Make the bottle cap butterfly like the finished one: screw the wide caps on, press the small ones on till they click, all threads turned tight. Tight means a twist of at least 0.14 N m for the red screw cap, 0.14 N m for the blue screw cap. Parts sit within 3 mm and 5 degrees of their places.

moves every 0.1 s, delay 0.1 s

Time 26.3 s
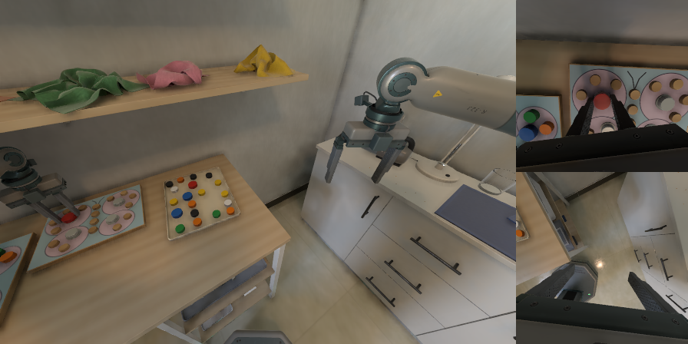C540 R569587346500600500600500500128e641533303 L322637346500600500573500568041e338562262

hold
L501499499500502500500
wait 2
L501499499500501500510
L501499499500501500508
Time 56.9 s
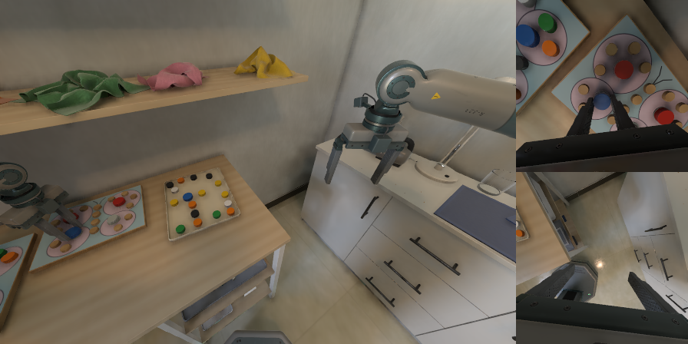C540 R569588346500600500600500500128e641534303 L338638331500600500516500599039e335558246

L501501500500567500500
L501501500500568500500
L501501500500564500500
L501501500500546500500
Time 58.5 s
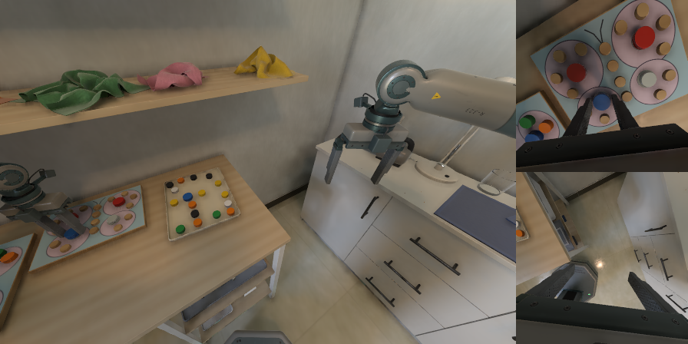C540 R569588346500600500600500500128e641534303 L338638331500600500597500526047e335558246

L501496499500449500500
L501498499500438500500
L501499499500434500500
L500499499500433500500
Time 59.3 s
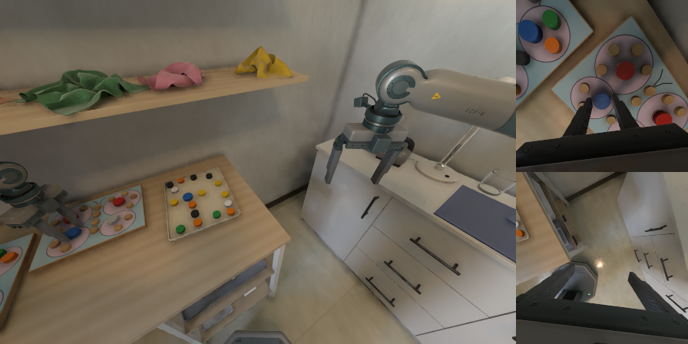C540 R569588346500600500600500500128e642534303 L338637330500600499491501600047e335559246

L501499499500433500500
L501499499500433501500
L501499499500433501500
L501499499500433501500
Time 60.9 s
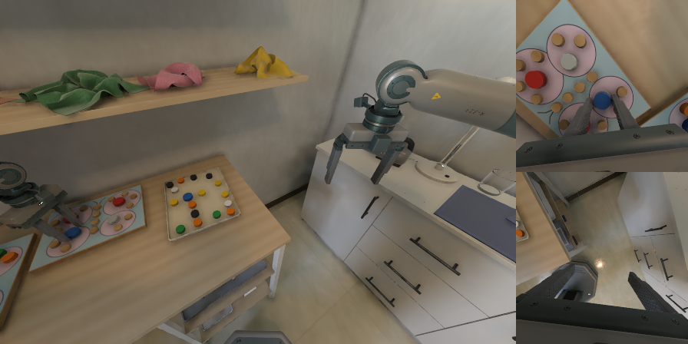C540 R569588346500600500600500500128e642534303 L338637330500600500503500400047e335558246

L501499499
L501499499500500500500
L501499499500500500485
hold
hold
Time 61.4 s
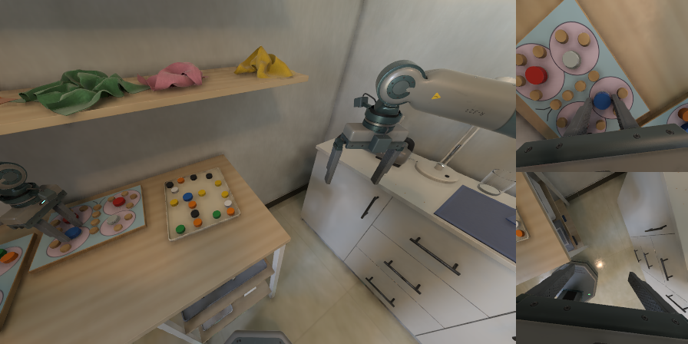C540 R569588346500600500600500500128e642534303 L338638330500600500506500400046e335559246

hold
L501498499500512500500
L501499499500534500492
L501499499500555500500
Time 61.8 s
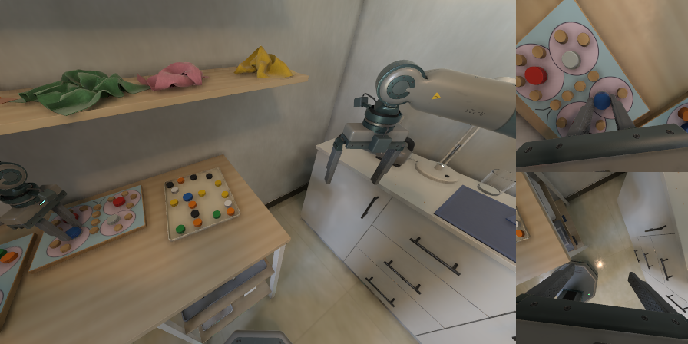C540 R569588346500600500600500500128e642534303 L338638330500600500503500400040e335559246

L501499499500566500500
L501499499501569500500
L501500499501569500500
L501500499500569500500
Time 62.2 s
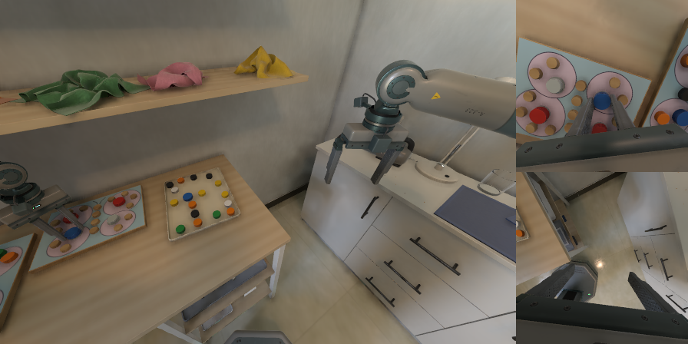C540 R569588346500600500600500500128e642534303 L338638330500600500438500422040e335559246

L501500500500569500500
L501500500500569500500
L501500500500569499500
L501500499500570499500
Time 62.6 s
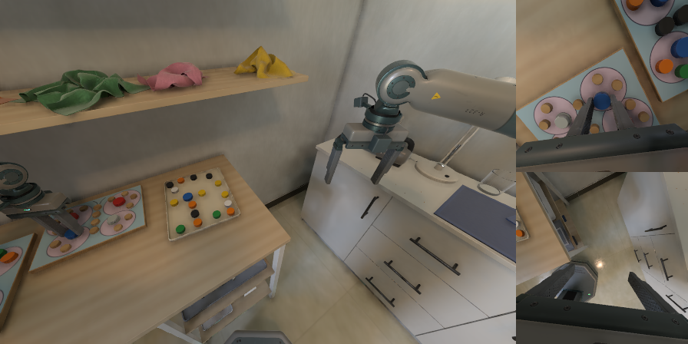C540 R569588346500600500600500500128e641534303 L338638330500600500400500493039e335559246

L501501499500570500500
L501501499500570500500
L501500499500569500500
L501500499500569499500
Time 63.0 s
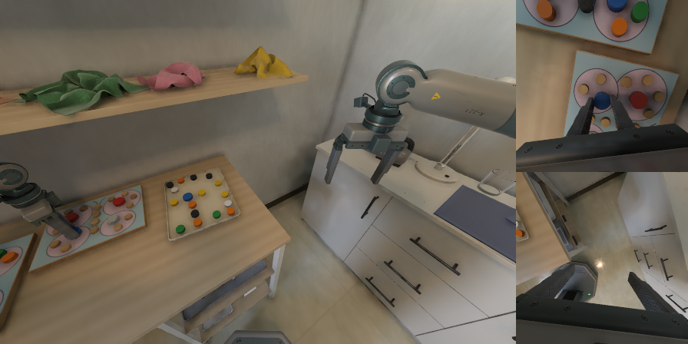C540 R569588346500600500600500500128e641534303 L338638330500600500428500569039e335559246

L501500499500569499500
L502500499500569500500
L501500499500569500500
L501500499500570500500
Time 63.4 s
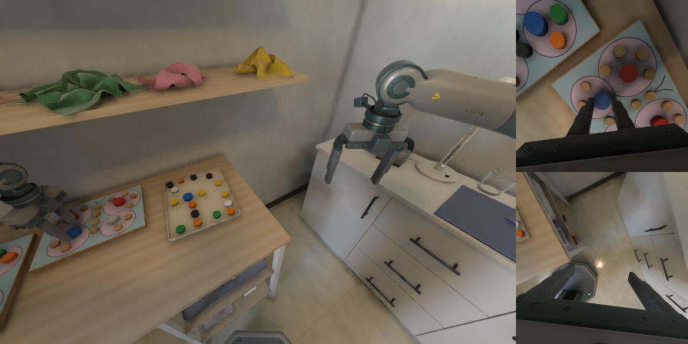C540 R569588346500600500600500500128e641534303 L338638330500600500502500600039e335559246

L501500499500570500500
L501500499500570500500
L501500499500569500500
L501500499500557500500
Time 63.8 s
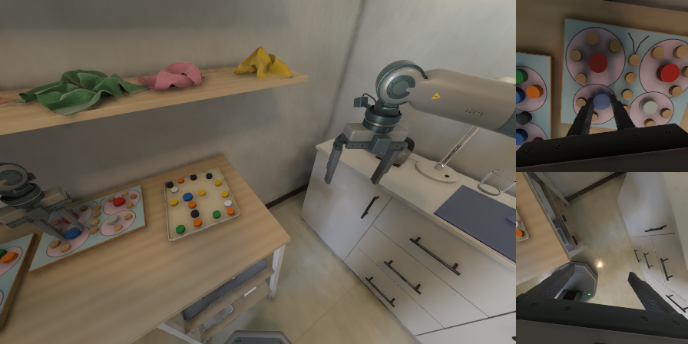C540 R569588346500600500600500500128e641534303 L338638330500600500575500566039e335559246

L501500499500536500500
hold
hold
hold
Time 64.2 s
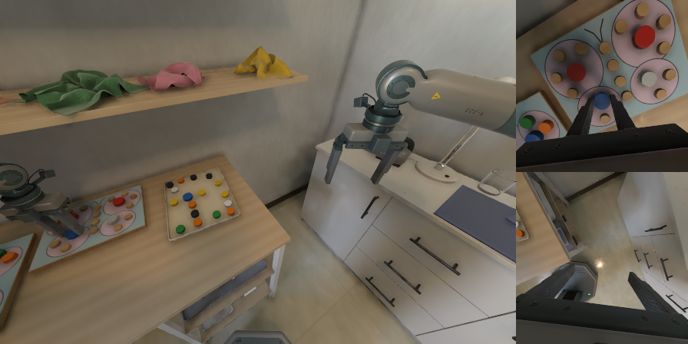C540 R569588346500600500600500500128e641534303 L338638330500600500598500522040e335559246

hold
L501499499500501500510
L501499499500501500507
hold
hold
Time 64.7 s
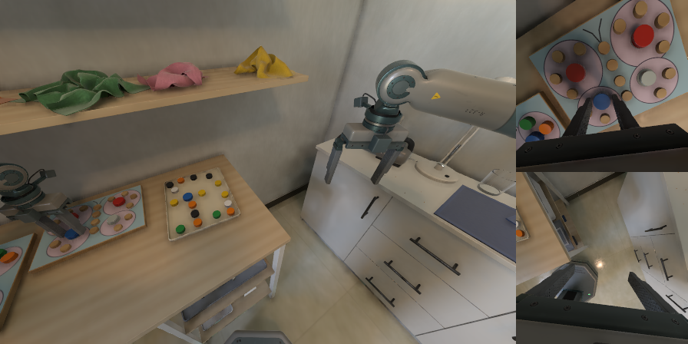C540 R569588346500600500600500500128e642534303 L338638330500600500598500521047e335559246

L501493499
L501484499
L505478502500495501500
L512480506500486501500e500503507
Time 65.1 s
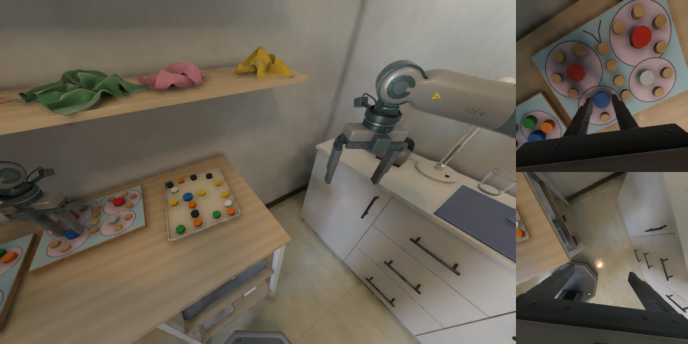C540 R569588346500600500600500500128e642534303 L338636330500600500598500521047e335559246

L523488511500474500500
L535494518500463500500
L546498523500456500503
L553499527500453500500
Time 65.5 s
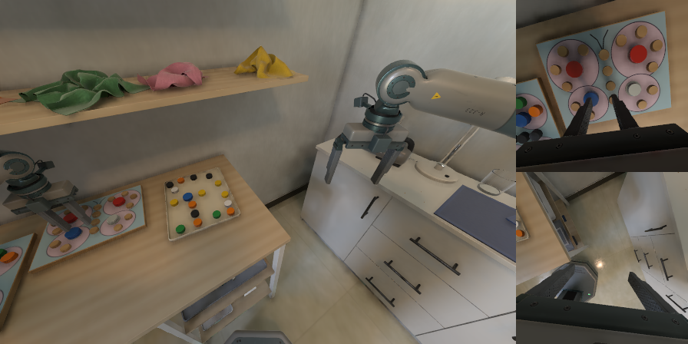C540 R569588346500600500600500500128e642534303 L346632335500600500586500551047e335561249

L557499529500451500500
L559498530500451500500
L560498531500451500500
L560498531500451500500
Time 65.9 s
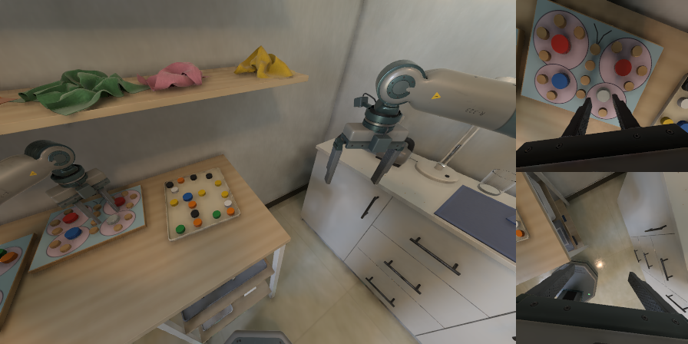C540 R569588346500600500600500500128e641534303 L365632345500600499544501590050e339572263

L559499530501451500500e527525550
L559499530501452500500e528516550
L559499530501452500500e527506548
L559499531500452500500e528499549
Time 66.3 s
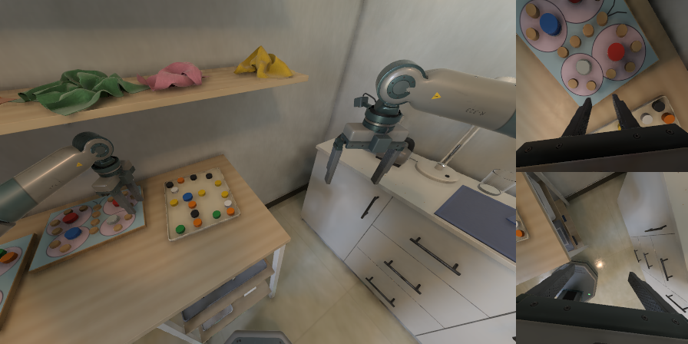C540 R569588345500600500600500500128e641534303 L386632356500600500488500599050e348581280

L559499530500451500500e530497548
L559499530500451500500e533495548
L557501529501451500500e534497544
L552507527501451500500e536506539
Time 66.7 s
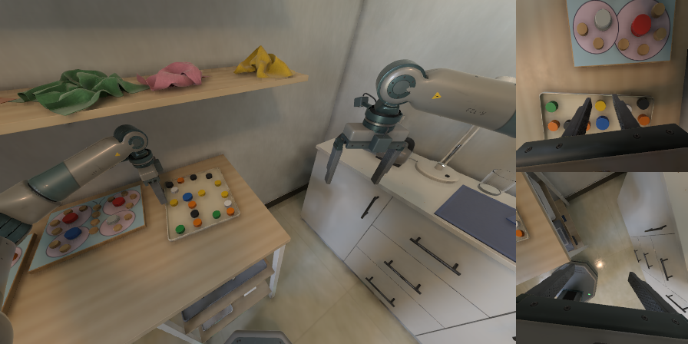C540 R569588345500600500600500500128e641534302 L406632367500600499435501576050e358581297

L543511522501456500500
L533513516501464499500
L522510511501474500500
L513506506501485500500
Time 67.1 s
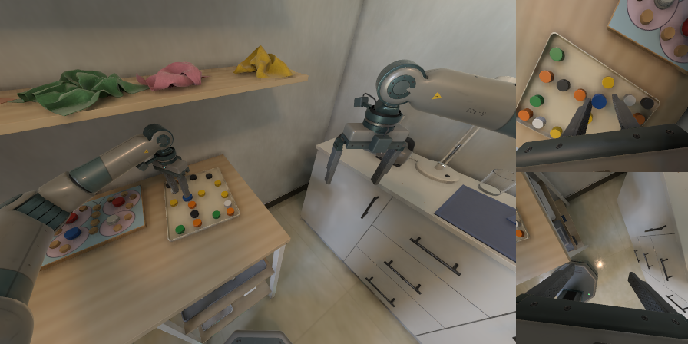C540 R569588345500600500600500500128e641534302 L420636375500600499407500536050e369583308

L506502502500492500500
L502500500
hold
hold
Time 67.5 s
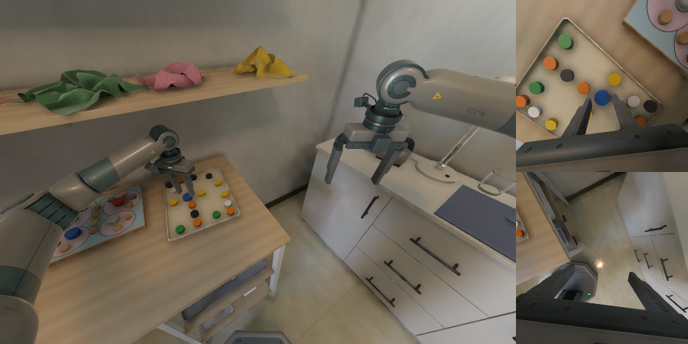C540 R569588345500600500600500500128e641534302 L422637376500600499403500526050e372585310

hold
hold
L499499499
hold
L499500498
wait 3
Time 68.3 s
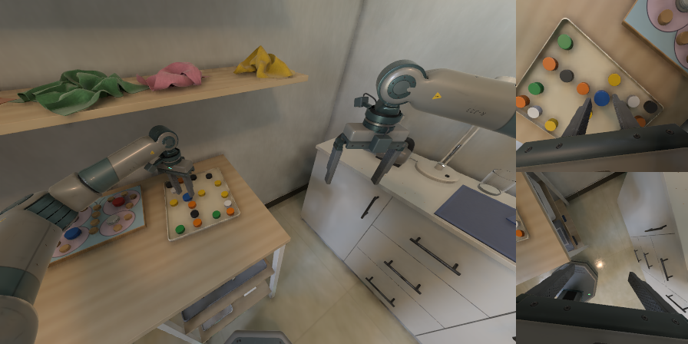C540 R569588345500600500600500500128e641534302 L422637376500600499403500526050e371585310

L500505500
L500510500
L500514500
L500512499
L500508499
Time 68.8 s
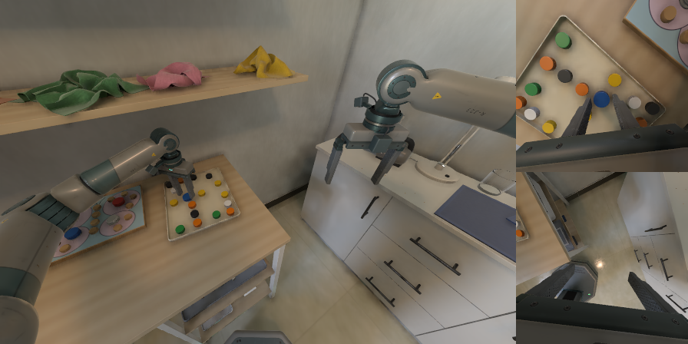C540 R569588345500600500600500500128e641534302 L422640376500600499403500526050e372586310

hold
hold
L500500499501500500483
hold
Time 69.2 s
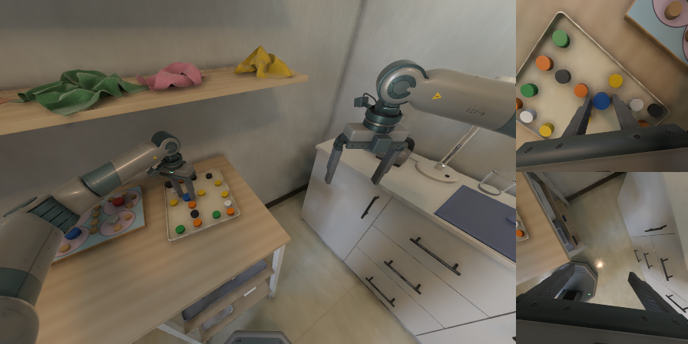C540 R569588345500600500600500500128e641534302 L422642376500600499403500526050e372587309

hold
hold
L500497499
L500489499500500500492
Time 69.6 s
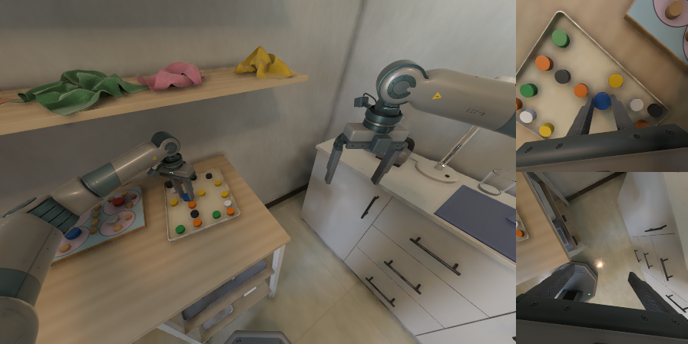C540 R569588345500600500600500500128e641534302 L422642376500600500403500526040e371587309

L498479499500498500500
L493473496500488500500e494484501
L485474491500475500500e486479495
L473480485500459500500
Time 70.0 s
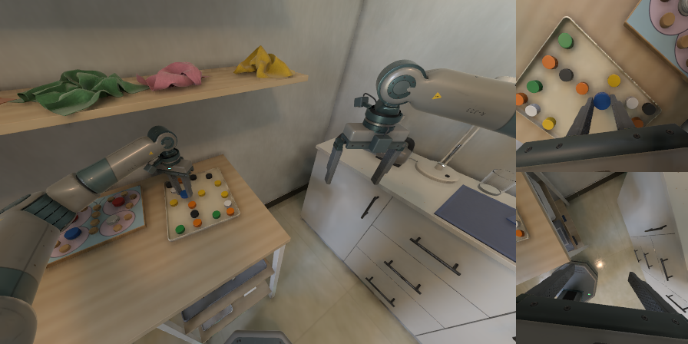C540 R569588345500600500600500500128e641534302 L421636376500600500402500519040e371585309

L463486480499447500500
L454493476499440499500
L449497473500438500500
L447499471500438500500
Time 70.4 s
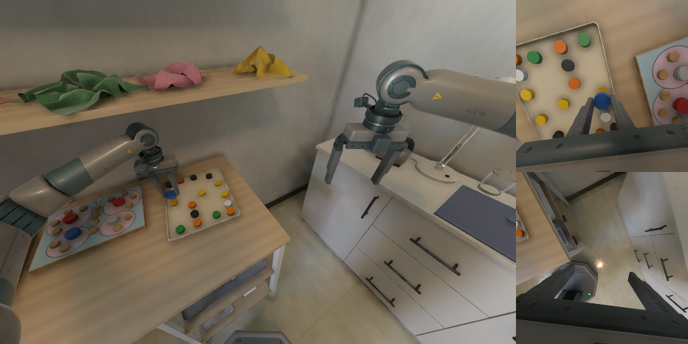C540 R569588345500600500600500500128e641534302 L408632369501600500409501458040e362580302

L446499471500438500500
L446499471499438500500
L446499471499438500500
L446499471499438500500
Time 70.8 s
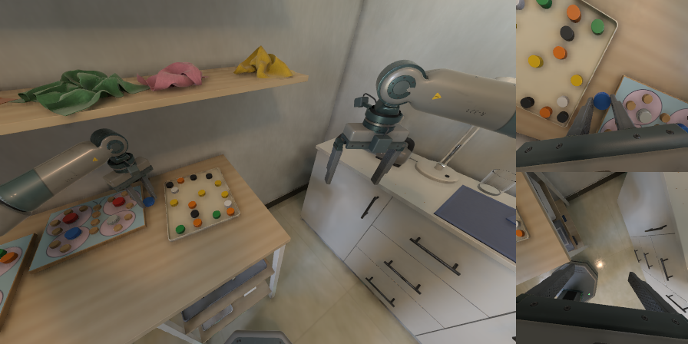C540 R569588345500600500600500500128e641534303 L390632359501600500462501408040e351579287

L447499472500438501500
L450499474500438501500
L456499476500440501500
L465499481500449500500
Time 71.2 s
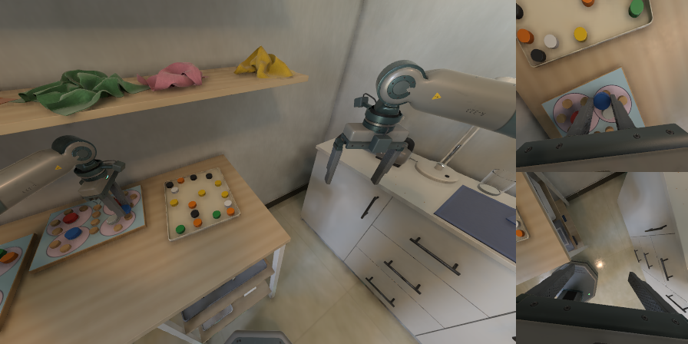C540 R569588345500600500600500500128e642534303 L372632350500600500535500406040e343574272

L474500485499460500500
L485500491500474500500
L492501494500486501500
L497500497500494501500
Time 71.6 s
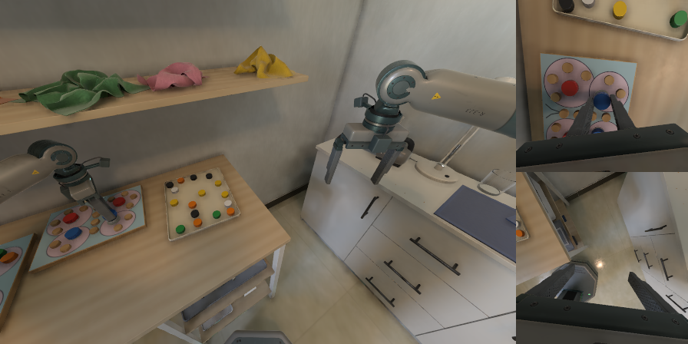C540 R569588346500600500600500500128e642534303 L363632346500600500573500431040e340571264

hold
hold
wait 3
L502499500
hold
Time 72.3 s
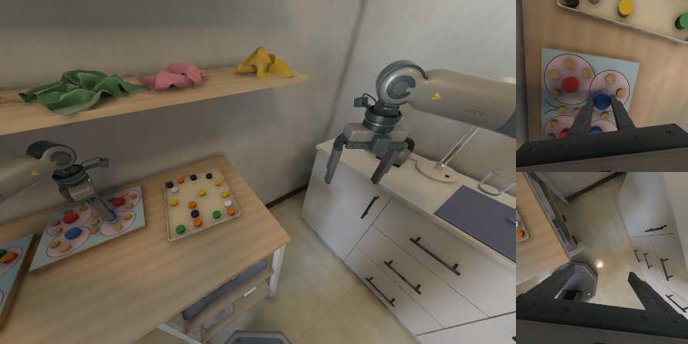C540 R569588346500600500600500500128e641534303 L362633345499600500575500434040e339571263

hold
hold
hold
L501502499
L502506499
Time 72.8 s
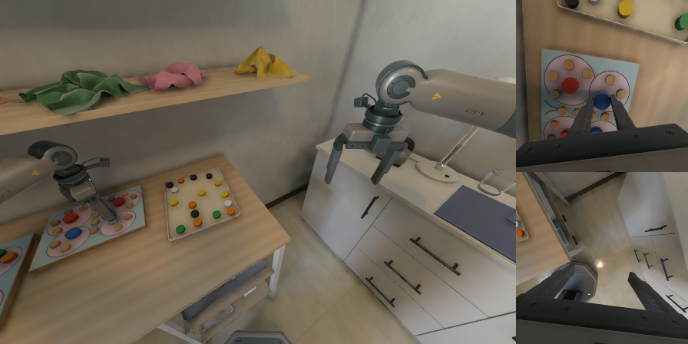C540 R569588345500600500600500500128e641534303 L363633345499600500575500433040e339571264

L502510499500499500500
L501511499
L500509499
L500506499501504500500
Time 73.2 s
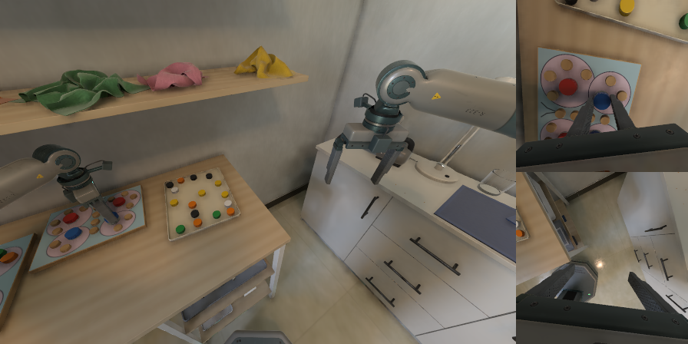C540 R569588346500600500600500500128e641534303 L363636345500600500575500434040e340572264

L501503499500522499500
L501502499500543500500e500497502
L501502499500559500500
L501502499500566500500
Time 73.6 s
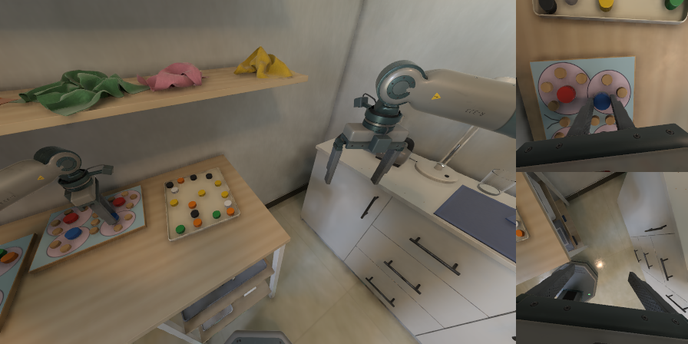C540 R569588346500600500600500500128e641534303 L363637346500600500560500420039e339572264

L500502499500568500500
L500502499500568500500
L500502499500567500500
L500502499500567500500
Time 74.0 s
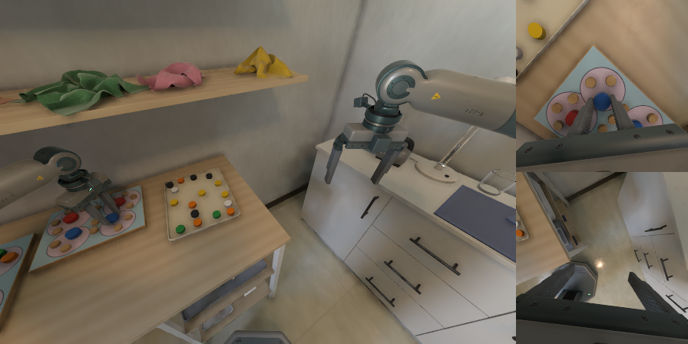C540 R569588346500600500600500500128e641534303 L363637345500600500475500403039e339570264

L500502499500568500500
L500502499500568500500
L500502499500568500500
L500502500500567500500
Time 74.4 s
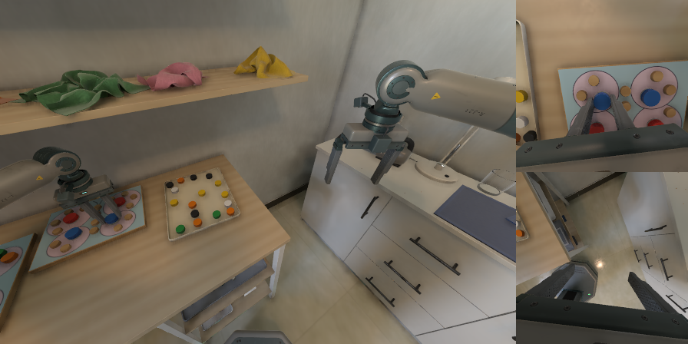C540 R569588346500600500600500500128e641534303 L363637345500600500413500450039e339570263

L500502500500567500500
L500502500500567500500
L500502500500568500500
L500502500500568500500
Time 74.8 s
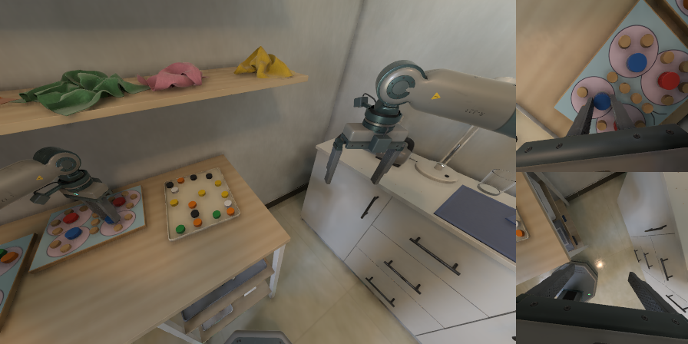C540 R569588346500600500600500500128e641534303 L362637345500600500404500527039e339570264

L500502500500568500500
L500502500500568499500
L500502500500568499500
L501502500500567500500e501498504
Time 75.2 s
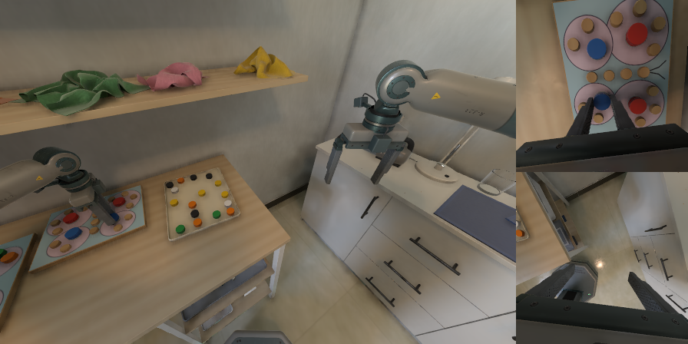C540 R569588346500600500600500500128e641534303 L362638345500600500453500588039e339570263

L501502500500567500500
L501502500500567500500
L501502500500568500500
L501502500500568500500
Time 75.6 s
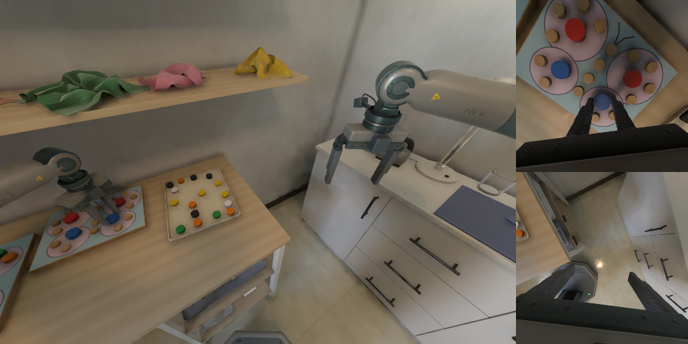C540 R569588346500600500600500500128e641534303 L362638346500600500530500595039e339569263

L501502500500568500500
L501502500500567500500
L501502500500567501500
L501501500500564501500
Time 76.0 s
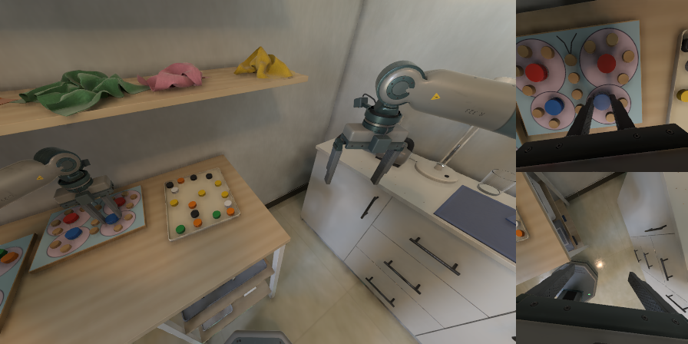C540 R569588346500600500600500500128e641534303 L362638346500600500589500545039e339569264

L501501499500546500500
hold
hold
hold
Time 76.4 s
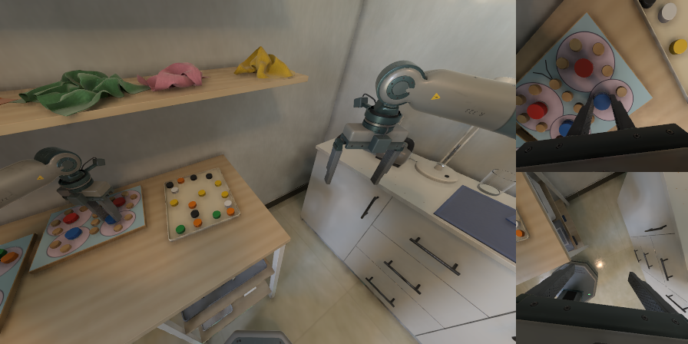C540 R569588346500600500600500500128e641534303 L363638346500600500600500498039e339569264

L501501499500501500500
hold
L501501499500501500510
L501501499500500500508
hold
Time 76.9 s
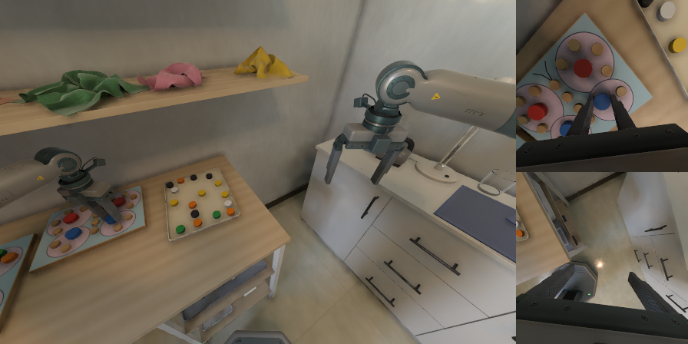C540 R569588346500600500600500500128e641534303 L363638346500600500600500496050e339569264

hold
L500498499500499501500
L500496499500492501500
L500495499500482500500
L501495499500464500500
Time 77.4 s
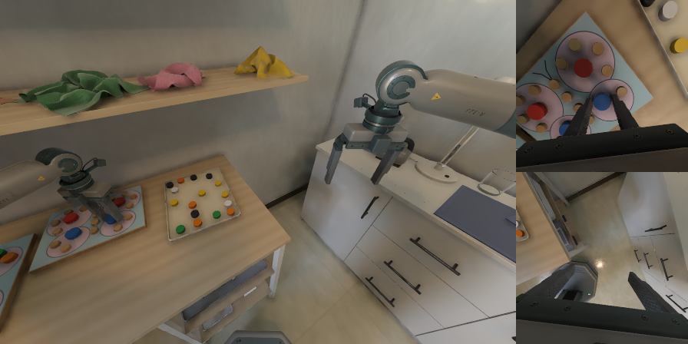C540 R569588346500600500600500500128e641534303 L363638345500600500600500499047e339569264

L501497498500449500500
L501498498500438500500
L501498499500434500500
L500498499500433500500e500499501
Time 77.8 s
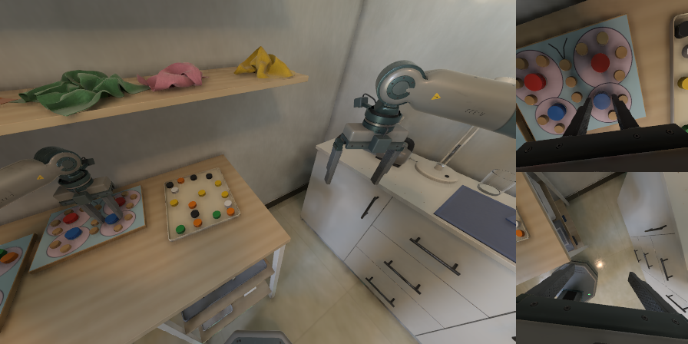C540 R569588346500600500600500500128e642534303 L363638345500600500591500541047e339569264

L501499499500433500500
L500499499500433500500
L501499499500433500500
L500499499500433500500
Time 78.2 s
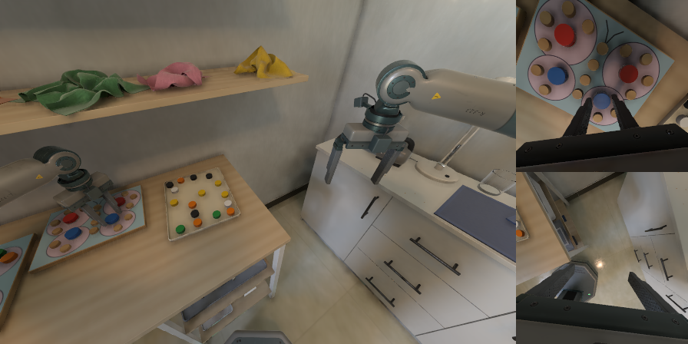C540 R569588345500600500600500500128e641534303 L363637345500600499525500597047e339569264

L501499499500433501500
L501499500500433501500
L501499500500433500500
L501499499500433500500
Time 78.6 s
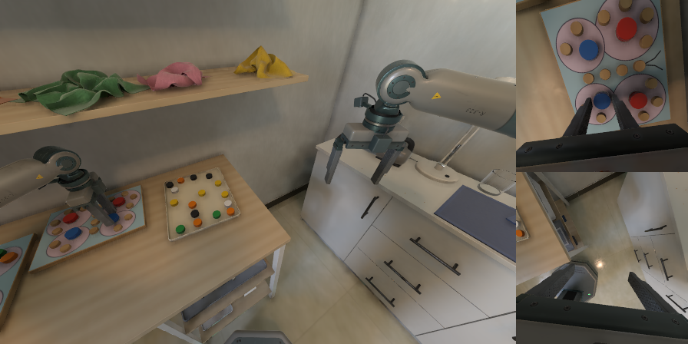C540 R569588346500600500600500500128e641534303 L363637345500600499448501585047e339569264

L500499499500433500500
L501499499500433500500
L501499499500433501500
L501499499500433501500
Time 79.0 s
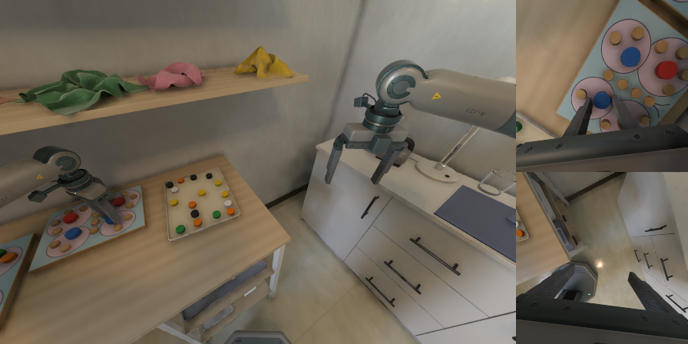C540 R569588346500600500600500500128e641534303 L363637345501600499402501522047e339570264

L501498499500433501500e500499501
L500498499501433500500
L500498499501433500500
L501499499500433500500
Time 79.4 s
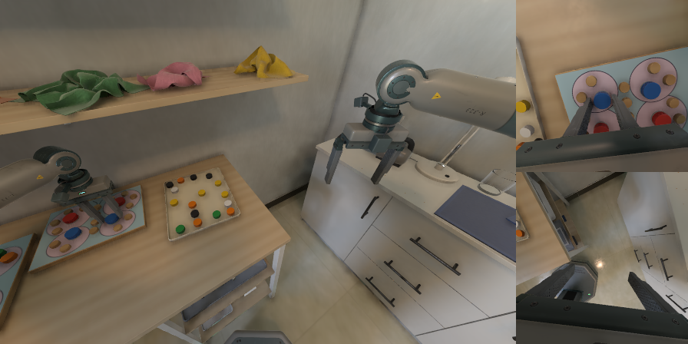C540 R569588345500600500600500500128e641534303 L363637345500600500417500445047e339570263

L501499499500436500500
L501499499500455500500
L500499499500476500500
hold
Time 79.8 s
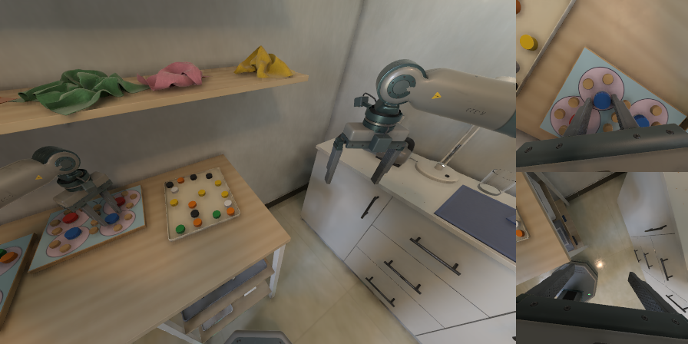C540 R569588346500600500600500500128e641534303 L363637345500600500476500403047e339570263

hold
L501499499
L501499499500501500485
hold
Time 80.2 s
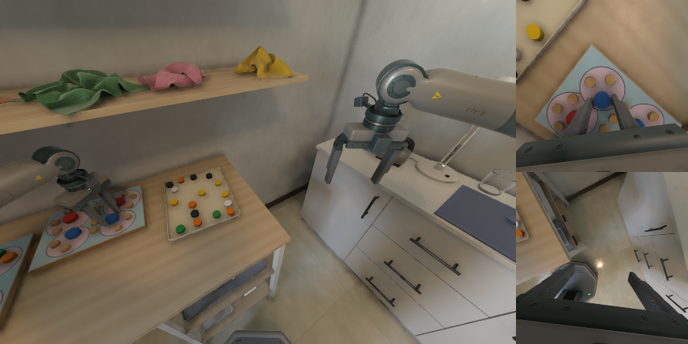C540 R569588346500600500600500500128e641534303 L363637345500600500482500402047e339570263

hold
hold
L501499499500504500492
L501499499500523500500
L501500499500545500500
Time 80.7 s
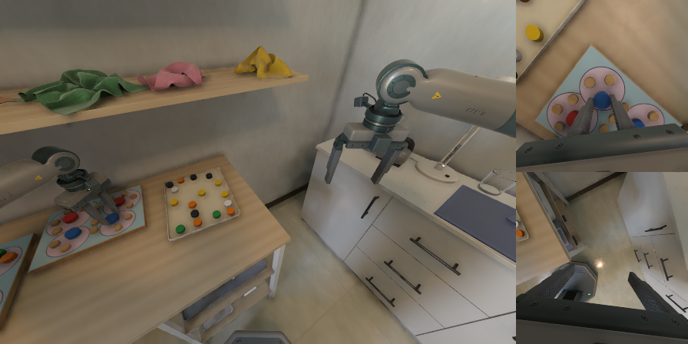C540 R569588346500600500600500500128e641534303 L363637345500600500481500402039e339570263

L501500499500561500500
L501500499500567500500
L501500499500569500500
L501501499500570500500
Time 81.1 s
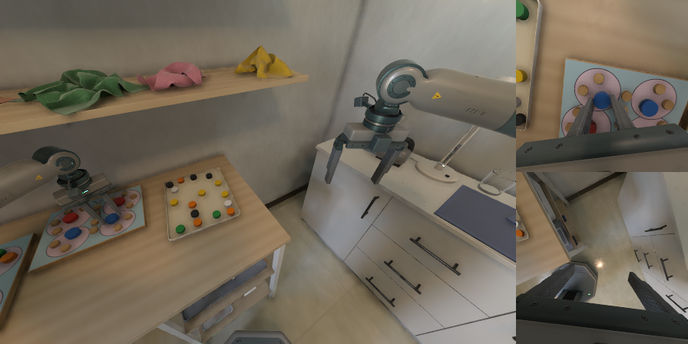C540 R569588346500600500600500500128e641534303 L363637345500600500428500431039e339570263

L501501499500570500500
L501501499500569500500
L501501499500569500500
L501501499500569500500
